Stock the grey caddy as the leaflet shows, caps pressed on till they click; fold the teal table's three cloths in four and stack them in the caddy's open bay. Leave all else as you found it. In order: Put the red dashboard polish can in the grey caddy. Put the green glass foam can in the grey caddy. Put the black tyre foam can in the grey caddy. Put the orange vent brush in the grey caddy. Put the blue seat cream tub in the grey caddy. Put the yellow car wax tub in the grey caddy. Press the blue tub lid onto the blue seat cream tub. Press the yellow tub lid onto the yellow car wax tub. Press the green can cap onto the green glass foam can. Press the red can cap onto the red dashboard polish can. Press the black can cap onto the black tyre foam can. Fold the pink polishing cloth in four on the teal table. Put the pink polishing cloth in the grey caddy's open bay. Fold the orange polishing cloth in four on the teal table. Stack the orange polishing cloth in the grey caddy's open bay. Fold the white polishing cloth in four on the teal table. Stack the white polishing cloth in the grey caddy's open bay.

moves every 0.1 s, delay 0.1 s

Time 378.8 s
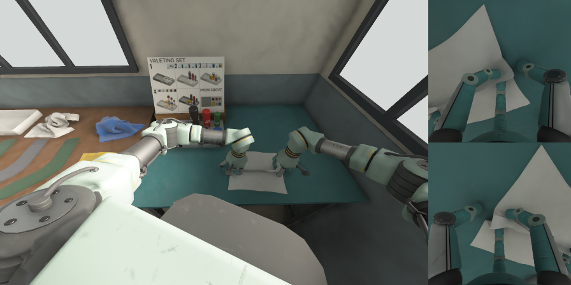C551 R582664339500600500400500500038t500456647i516509647m483509647e613577282 L526665340499600500400499501024t500543646i508498644m492499644e457597338 E522550

Ri495498500
hold
hold
hold
hold
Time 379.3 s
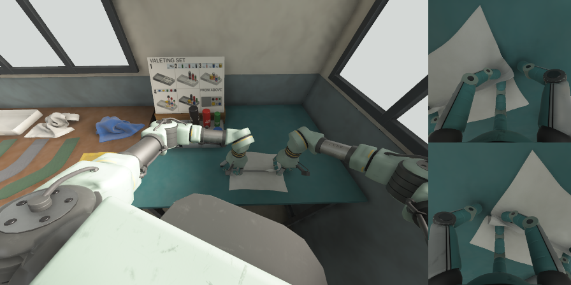C551 R582664339500600500400500500030t500456647i510506646m488507646e613577282 L526665340499600500400499501024t500543646i508498644m492499644e457597338 E522550

hold
Ri490493494m512493494
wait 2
R500500499
hold
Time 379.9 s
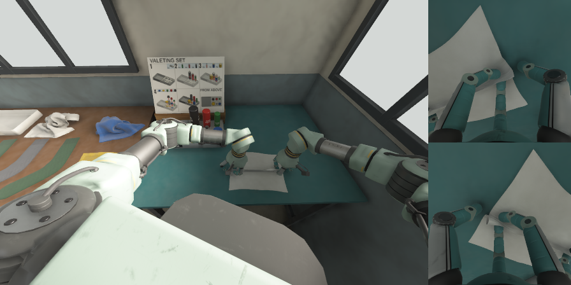C551 R582665339500600500400500500024t500456646i508502644m492503645e613577282 L526665340499600500400499501024t500544646i508498644m492499644e457597338 E522550

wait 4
R500496499 L499496499
R500491499 L499491499
R500485499e501489502 L499485499
R500479498 L499480498
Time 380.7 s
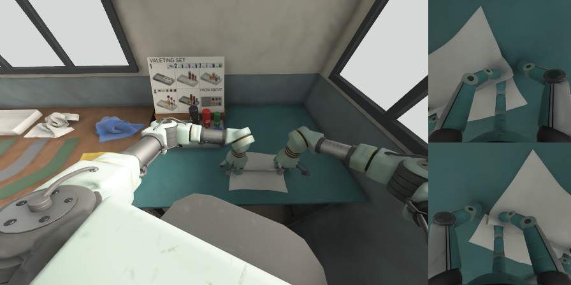C551 R582663339500600500400500500024t500456647i508502644m492502644e613577282 L526663340499600500400499501024t500544646i508498644m492499644e457597338 E522550

R500476497 L499477497
R499476495 L499476495
R499476493 L499476494
R499477492 L499476493
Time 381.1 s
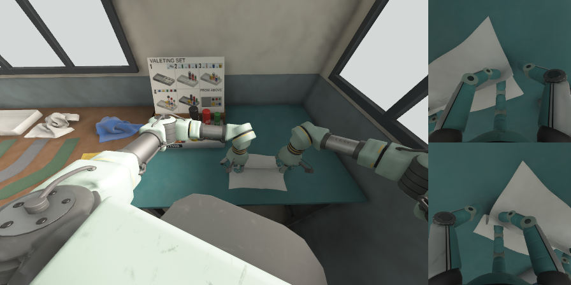C551 R582657339500600500400500500024t500456647i508502644m492502644e614572281 L526657339500600500400500501024t500544647i508498644m492499644e456594339 E522550

R500477492 L500477493
R500477492 L499477492
R499477491 L499477492
R499477491 L499477491
